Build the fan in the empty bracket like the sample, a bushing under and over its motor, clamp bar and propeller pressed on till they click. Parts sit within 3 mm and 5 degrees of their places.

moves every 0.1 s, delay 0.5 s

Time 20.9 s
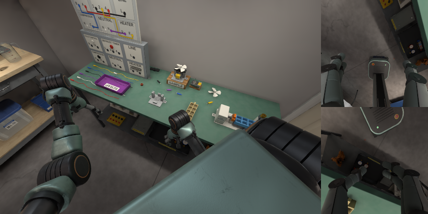C552 R518667323500600500401500488036t500473645i512526646m488526647e560626257 L401632340500600500586500551126t500575645i512426647m488426647e431596269

R500522499e499522501 L500521499e499521501
R500522499e499522501 L500522499e499521500
R500521499e499522501 L500521499e499521501
R500520499e500522501 L500520499e499521501
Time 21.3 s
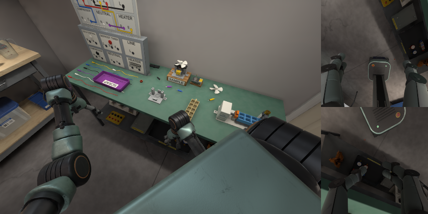C552 R518667323500600500401500488036t500473645i512526646m488526647e560625257 L401632340500600500586500551126t500575645i512426647m488426647e431595269

R500521499e499523501 L500521499e499521501
R500521499e499522501 L500520499e499521501
R500521499e499523501 L501521498e500522500
R500521499e500522501 L500521499e500521500
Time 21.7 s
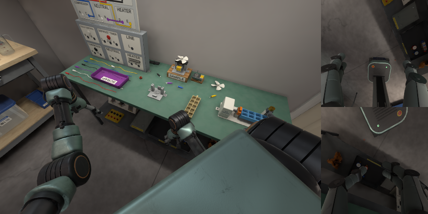C552 R518667323500600500401500488036t500473645i512526646m488526647e560626257 L401632340500600500586500551126t500575645i512426647m488426647e431596269

R500521499e500522501 L500522499e499521500
R501521499e500522501 L500521499e499521501
R500519500e499522502 L500519499e499521501
R500522499e499523501 L501521499e500522500
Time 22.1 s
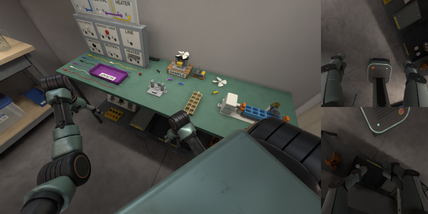C552 R518667323500600500401500488036t500473645i512526646m488526647e560626257 L401632340500600500586500551126t500575645i512426647m488426647e431596269

R500522499e499523501 L500521499e499522500
R500523499e500523500 L500522499e499522500
R500520500e499522501 L500521499e499521500
R500520499e499522501 L500520499e500521500
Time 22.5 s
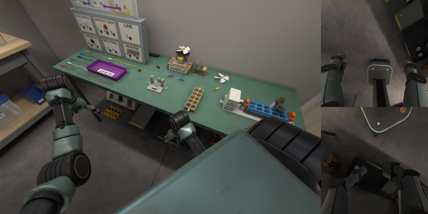C552 R518667323500600500401500488036t500473645i512526646m488526647e560625257 L401632340500600500586500551126t500575645i512426647m488426647e431595269

R500521499e500522501 L500521499e500521500
R500522499e500522500 L500521499e500521500
R500521499e500522501 L501521499e500521500
R500520499e500522501 L500520499e499521500
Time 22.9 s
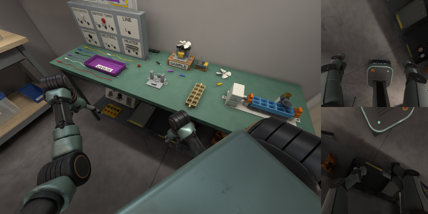C552 R518667323500600500401500488036t500473645i512526646m488526647e560626258 L401632340500600500586500551126t500575645i512426647m488426647e431596270

R500521499e500522501 L500521499e499522500
R500522499e500523501 L500521499e499522500
R500521500e500522501 L500521499e500522500
R500521500e500522501 L500521499e500522500
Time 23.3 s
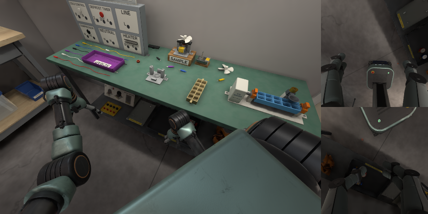C552 R518667323500600500401500488036t500473645i512526646m488526647e560626258 L401632340500600500586500551126t500575645i512426647m488426647e431596270

R501521499e500522501 L500521499e500521500
R501521499e500522500 L500521499e499521500
R500521499e499522500 L500521499e500522500
R500520500e499522501 L500520499e500521500
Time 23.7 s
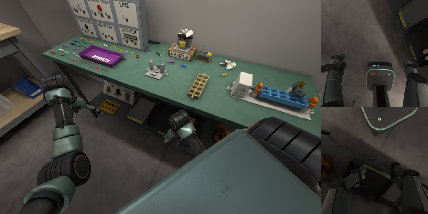C552 R518667323500600500401500488036t500473645i512526646m488526647e560626258 L401632340500600500586500551126t500575645i512426647m488426647e431596270

R500519499e499522501 L501519499e500521501
R500517499e499522502 L501517499e499520501
R500515499e499522502 L500515499e499519502
R500511500e499517502 L500511499e499514501
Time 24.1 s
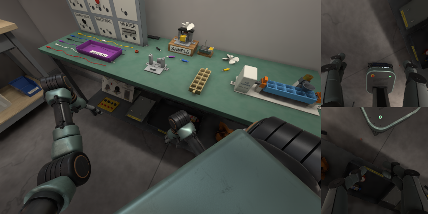C552 R518667323500600500401500488036t500473645i512526646m488526647e560626258 L401632340500600500586500551126t500575645i512426647m488426647e431596270

R500508500e499510501 L500507499e499509501
Re499504501 L500503499e499504500
R500502499
hold
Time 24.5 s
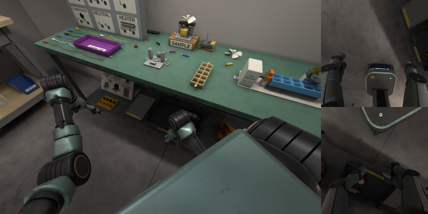C552 R518666323500600500401500488036t500473645i512526646m488526647e560626258 L401631340500600500586500551126t500575645i512426647m488426647e431595270

hold
R500501499 L500501499
R500504499e499505501 L500505499e499504500
R500510499e500511501 L500510499e499510501
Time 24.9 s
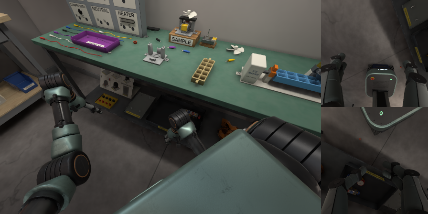C552 R518665323500600500401500488036t500473645i512526646m488526647e560625258 L401630340500600500586500551126t500575645i512426647m488426647e431594270

R500516500e500518501 L500516499e499516501
R500520500e500521501 L500520500e500520500
R500525500e500522500 L501525500e500523500
R500527499e500522499 L501527499e500523499
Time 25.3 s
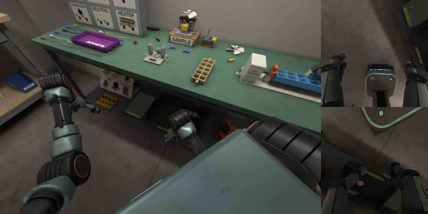C552 R518666323500600500401500488036t500473645i512526646m488526647e560625258 L401631340500600500586500551126t500575645i512426647m488426647e431594270

R500524499e500522499 L500524499e500522500
R500520499e500522500 L500520499e499521500
R500521499e500522501 L500520499e499521500
R500522500e500522501 L500522499e500522500
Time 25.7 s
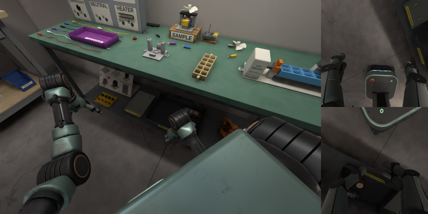C552 R518666323500600500401500488036t500473645i512526646m488526647e560625258 L401631340500600500586500551126t500575645i512426647m488426647e431594270

R500520500e500521501 L500520499e499521500
R500520500e500521501 L500520499e500521500
R501519499e500521500 L500519499e500520501
R501521499e500522500 L501521500e500521501
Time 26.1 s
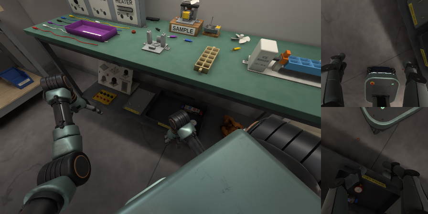C552 R518667323500600500401500488036t500473645i512526646m488526647e560624258 L401632340500600500586500551126t500575645i512426647m488426647e431593270

R500521499e500522500 L501521500e500521501
R500520500e499522501 L500520499e499521500
R500521500e499522501 L500520499e499521500
R500521500e499522501 L500521499e499522500
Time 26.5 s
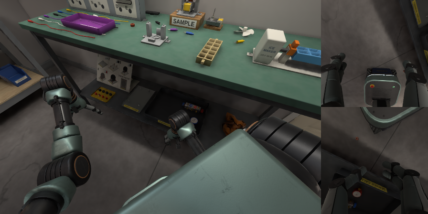C552 R518667323500600500401500488036t500473645i512526646m488526647e560625258 L401632340500600500586500551126t500575645i512426647m488426647e431595270

R500522499e499522500 L500521500e499521500
R500521499e499522500 L500521499e499521500
R500520499e500522500 L500520499e499521500
R500516500e500522502 L500516499e499520501
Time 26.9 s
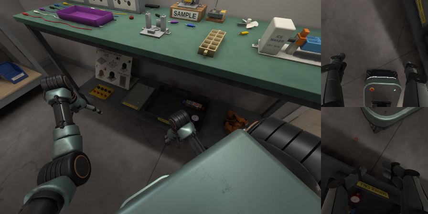C552 R518667323500600500401500488036t500473645i512526646m488526647e560625258 L401632340500600500586500551126t500575645i512426647m488426647e431594270

R500510500e500518503 L500510500e499515502
R500504500e500510502 L500504500
hold
hold
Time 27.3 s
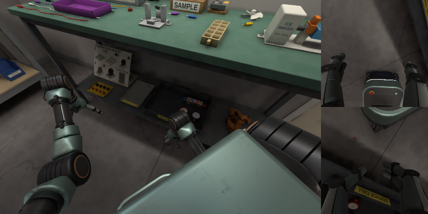C552 R518667323500600500401500488036t500473645i512526646m488526647e560625258 L401632340500600500586500551126t500575645i512426647m488426647e431594270

hold
hold
R509507495
R519515490
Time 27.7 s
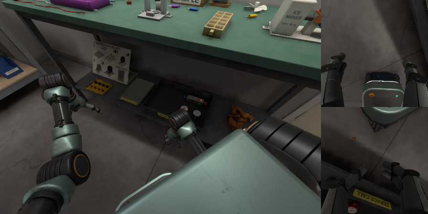C552 R518665323500600500401500488036t500473645i512526646m488526647e560625258 L401630340500600500586500551126t500575645i512426647m488426647e431594270

R531524485
R537529482
R541532481
R541532480
R541532480
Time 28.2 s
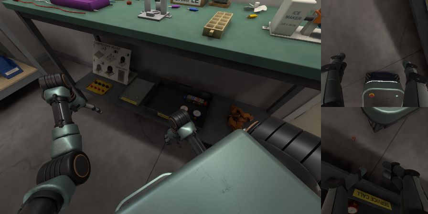C552 R520667322500600500401500488036t500473645i512526646m488526647e566624257 L401630340500600500586500551126t500575645i512426647m488426647e431594270

R541533480
R536534483 L500499499
R532536484
R526538487
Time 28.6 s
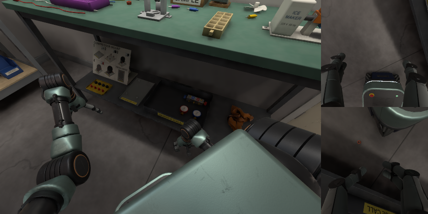C552 R533678316500600500401500488036t500473645i512526646m488526647e583617254 L401630340500600500586500551126t500575645i512426647m488426647e431594270

R522542489
R516547492
R510550495
R504552498
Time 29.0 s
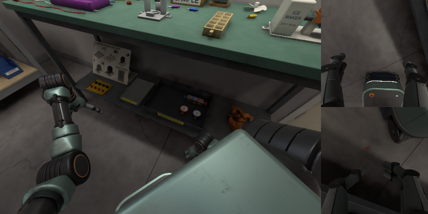C552 R551693308500600500401500488036t500473645i512526646m488526647e599605251 L401630340500600500586500551126t500575645i512426647m488426647e431594270

R501551499
R500545500
R500536500
R500526500
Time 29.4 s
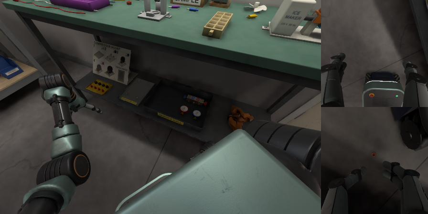C552 R559712304500600500401500488036t500473645i512526646m488526647e593609249 L401630340500600500586500551126t500575645i512426647m488426647e431594270

R500518500
R500509500
R500504500
hold
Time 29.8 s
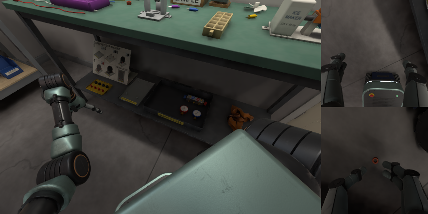C552 R560732303500600500401500488036t500473645i512526646m488526647e581617253 L401630340500600500586500551126t500575645i512426647m488426647e431594270

hold
hold
hold
hold
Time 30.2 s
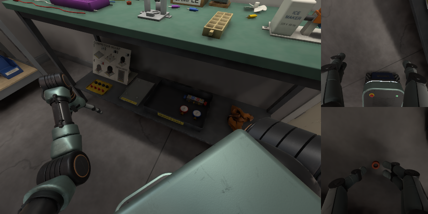C552 R560739303500600500401500488036t500473645i512526646m488526647e578619256 L401630340500600500586500551126t500575645i512426647m488426647e431594270

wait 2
R499509501
R497518502
R497520502
R498515500
R500508500
R500503500
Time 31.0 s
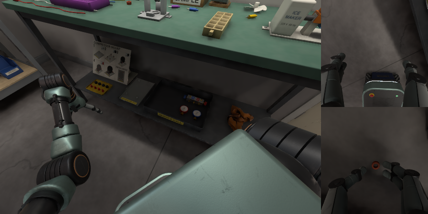C552 R560739303500600500401500488036t500473645i512526646m488526647e578619256 L401630340500600500586500551126t500575645i512426647m488426647e431594270

hold
Rt500504500i500496500m500496500
Rt500505500m500495500
Rt500505500i500496500m500495500
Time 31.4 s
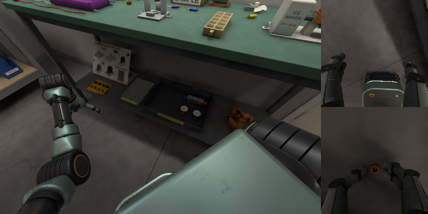C552 R559747304500600500401500488036t500473645i512526646m488526647e571622261 L401630340500600500586500551126t500575645i512426647m488426647e431594270

Rt500505500i500496500m500495500
Rt500504500i500496500m500495500
Rt500501500i500499500m500499500
Rt500504499i500497499m500497499
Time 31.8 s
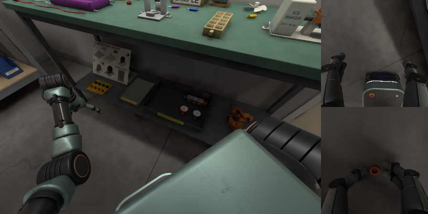C552 R559747304500600500401500488032t500475645i512524646m488524647e571623261 L401630340500600500586500551126t500575645i512426647m488426647e431594270

Rt500509497i500493498m500493498
R500497500t500513495i500490497m500490497
R500488500m500490497
R500475500t500508497i500496499m500489496
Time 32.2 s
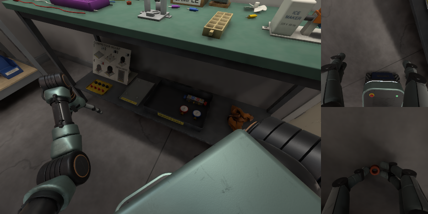C552 R559747304500600500401500488022t500481645i512520646m488519647e571623261 L401630340500600500586500551126t500575645i512426647m488426647e431594270

R500461500t500505499i500499500m500492498
R501452500t500503499i500500501m500493498
R500445499t500502500i500501501m500494499
R500444499t500501500i500502501m500496499
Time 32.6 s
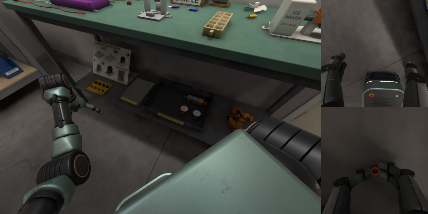C552 R559746304500600500401500488013t500485644i512513644m488518646e573622260 L401630340500600500586500551126t500575645i512426647m488426647e431594270

R499443500t500500501i500502500
R497442502i500503501m500497499
R491444504t500500499m500498499
R484444507t500501499
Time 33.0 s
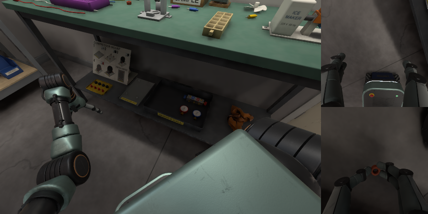C552 R559733304500600500401500488014t500485644i512513645m488518646e581617253 L401630340500600500586500551126t500575645i512426647m488426647e431594270

R476449511t500501499i500502500
R469454515t500501500
R464461517
R459464519t500502500i500499500
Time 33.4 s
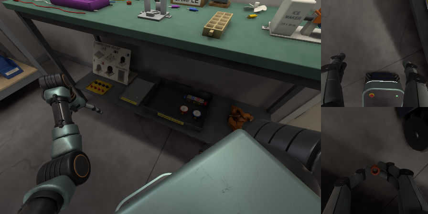C552 R558707304500600500401500488017t500483646i512516646m488518647e598605249 L401630340500600500586500551126t500575645i512426647m488426647e431594270

R458467519t500503499m500497499
R459470519
R463472517
R467476515t500501500
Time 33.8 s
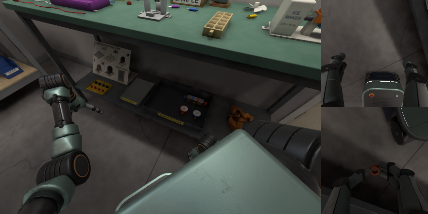C552 R550689308500600500401500488018t500482645i512517646m488518646e600605252 L401630340500600500586500551126t500575645i512426647m488426647e431594270

R472479512m500498500
R478483510i500501500
R484488507
R488491505
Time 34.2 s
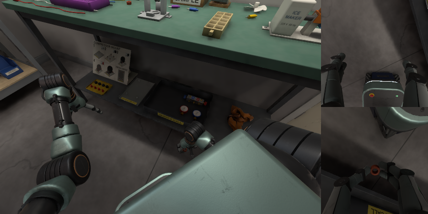C552 R531674317500600500401500488017t500483645i512516646m488518646e578619255 L401630340500600500586500551126t500575645i512426647m488426647e431594270

R494495502
hold
hold
hold
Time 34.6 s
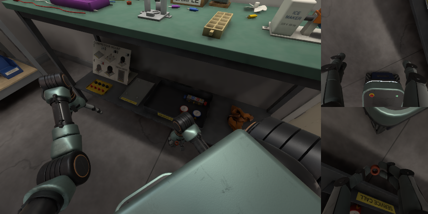C552 R521666322500600500401500488018t500482646i512517646m488518647e563624258 L401630340500600500586500551126t500575645i512426647m488426647e431594270

hold
Rt500501499
R500496500e500497500 L500496499e500496500
R500493500e500493500 L500492499e500493500
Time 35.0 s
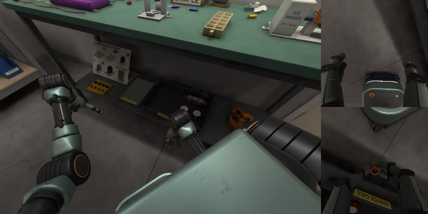C552 R518665323500600500401500488018t500482646i512517646m488518647e560625258 L401630340500600500586500551126t500575645i512426647m488426647e431594270

R500489500t500501500e500490500 L500489500e500489500
R500486499t500502500i500499500m500497499e500487500 L500486500e499486500
R500482499t500503500e500483500 L500482500e500483500
R500479499e500480500 L500479499e500480500
R500476500t500502499e500478501 L500476499e500478500
R500474500t500501499e500478501 L500474499e499476501
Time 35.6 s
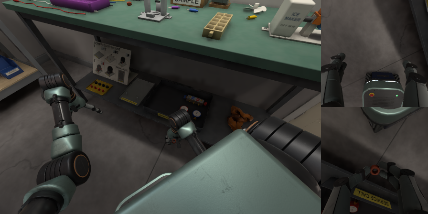C552 R518665323500600500401500488019t500482645i512517646m488518647e560624258 L401630340500600500586500551126t500575645i512426647m488426647e431593270

R500472500m500498499e500478502 L500472499e499475501
R500474499i500501500e500478501 L501473499e500476501
R500477500e500479500 L501477499e500478500
R500477500t500501500e499479501 L500477500e499478501
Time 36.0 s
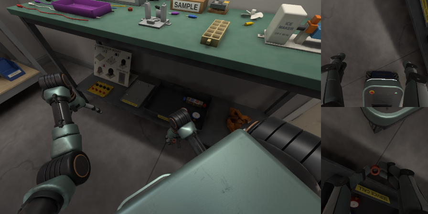C552 R518664323500600500401500488018t500483646i512516646m488518647e560624258 L401630340500600500586500551126t500575645i512426647m488426647e431593270

R500478500e499479500 L500478499e499478500
R500478499t500502500i500499500e500478500 L500478499e499478500
R500478499e500478500 L500479499e500478500
R500476500e500478501 L500476500e499477501
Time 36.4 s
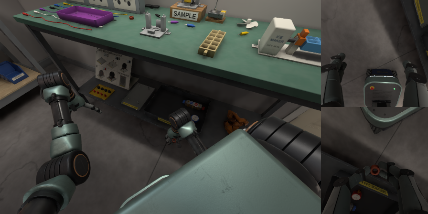C552 R518663323500600500401500488018t500482645i512517646m488518647e560624258 L401629340500600500586500551126t500575645i512426647m488426647e431592270

R500478500e500479500 L500477499e499478500
R500478499e500478500 L500478499e499478500
R500478499t500501499i500501500e499478500 L500478499e500478500
R500478499m500498500e499478500 L500478499e499478500
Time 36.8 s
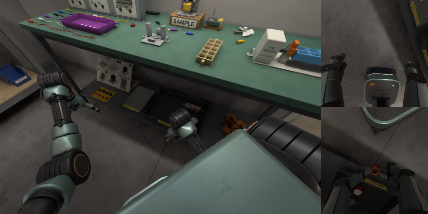C552 R518663323500600500401500488018t500482646i512517646m488518646e560624258 L401629340500600500586500551126t500575645i512426647m488426647e431592270

R500476500e499478501 L500476499e499477501
R500476499e500478500 L500476499e499477500
R500478500e500479500 L500477499e499478500
R500479499e500478500 L500478499e500478500
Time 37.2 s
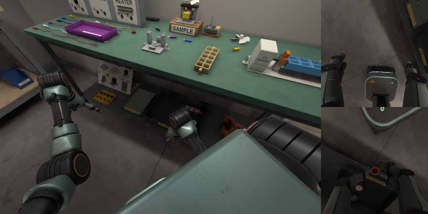C552 R518663323500600500401500488018t500482646i512516646m488518646e560624258 L401629340500600500586500551126t500575645i512426647m488426647e431592270

R500477500e500478501 L500477499e500477500
R500477499e500478501 L500477499e500477500
R500477499e500478500 L500477499e500477500
R500477499e500478500 L501477499e499477501
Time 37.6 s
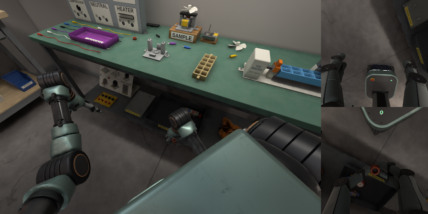C552 R518663323500600500401500488018t500482645i512517646m488518647e560625258 L401629340500600500586500551126t500575645i512426647m488426647e431593270

R500477500m500497499e500478501 L501477499e500477500
R500476500e500478501 L500476499e499477501
R500478499e500478500 L500478499e499477500
R500476499e499477500 L500476499e499476501
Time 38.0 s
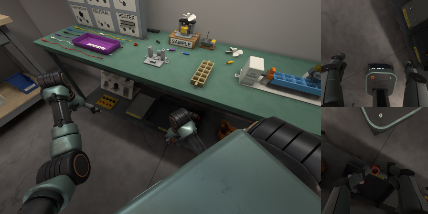C552 R518663323500600500401500488018t500482645i512517646m488518647e560624258 L401629340500600500586500551126t500575645i512426647m488426647e431592270

R500477499t500502500i500499500e500478500 L500477499e499477501
R500477499e500479501 L500477499e499477501
R500477500e500478501 L500477500e499477501
R500477499e500478501 L500477499e499477500
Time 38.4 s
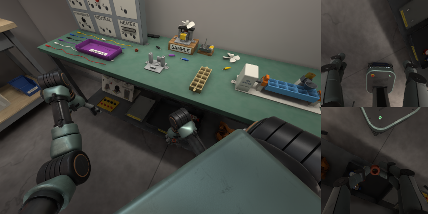C552 R518663323500600500401500488018t500482645i512517646m488518647e560624258 L401629340500600500586500551126t500575645i512426647m488426647e431592270

R500477499e500478501 L500476499e499477501
R500478499e500479500 L500478499e500478500
R500478499i500501500e500478501 L500478499e500478500
R500477499t500501499e500478501 L501478499e500478500
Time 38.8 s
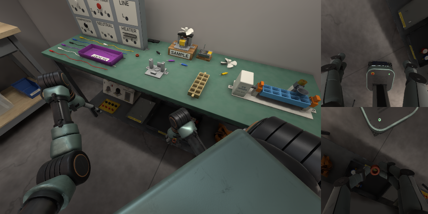C552 R518663323500600500401500488018t500482646i512517646m488518647e560624258 L401629340500600500586500551126t500575645i512426647m488426647e431592270

R500477499m500498499e500478501 L501477499e500477500
R500477500e499478501 L500477499e499477501
R500478500e499478501 L500477499e499477500
R500479499t500503500i500499500m500497500e500478500 L500479499e499478500
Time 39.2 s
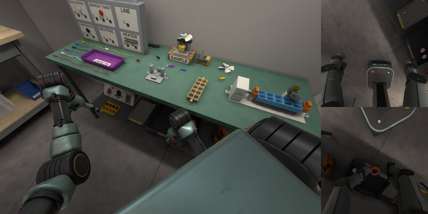C552 R518663323500600500401500488018t500482646i512516646m488518647e560624258 L401629340500600500586500551126t500575645i512426647m488426647e431592270

R500482499t500504499i500498499m500496499e500478499 L500482499e500479499
R500486499e500482499 L500486498e499483499
R500489499t500503499i500499500e500487500 L500488499e499487500
R501493499t500502499m500497499e500494500 L500493499e499493501
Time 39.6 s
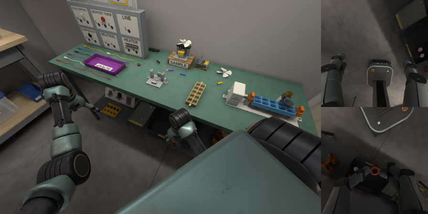C552 R518663323500600500401500488019t500482645i512517646m488518647e560625258 L401629340500600500586500551126t500575645i512426647m488426647e431594270

Rt500501500i500501501
hold
hold
R500498499m500498499 L500497499
